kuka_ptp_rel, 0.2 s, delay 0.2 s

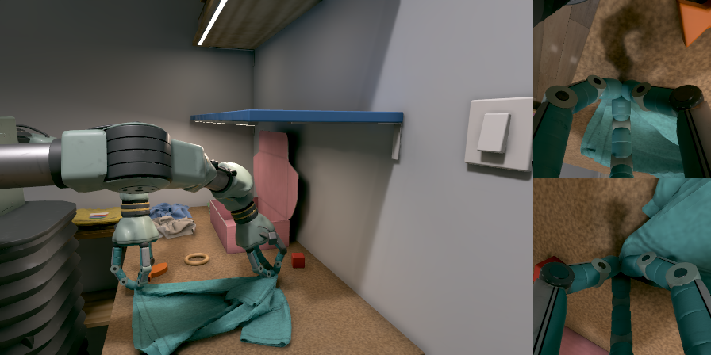R joints 95 6 -113 68 -118 69 62, 668 -8 28, 40 2 -92, -90 22 -39, 1, tips 0 -9 144, 7 3 143, -8 3 143. L joints 76 19 -83 122 -136 106 129, 365 -12 29, 0 -19 -98, 47 87 -17, 0, tips 0 7 143, 7 -4 143, -6 -5 143. Torso joints 265. Base. Camera 485 -735 385, 22 96 -17, 97 -23 1

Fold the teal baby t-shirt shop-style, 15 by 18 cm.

R: PTP_REL {A1 -0.47, A2 -2.40, A3 -0.48, A4 -4.00, A5 1.30, A6 1.91, A7 -3.00}
R: GRIP(12.5)
L: PTP_REL {A1 -0.02, A2 0.51, A3 -0.21, A4 -0.12, A5 0.38, A6 0.09, A7 -0.57}
L: GRIP(10.9)
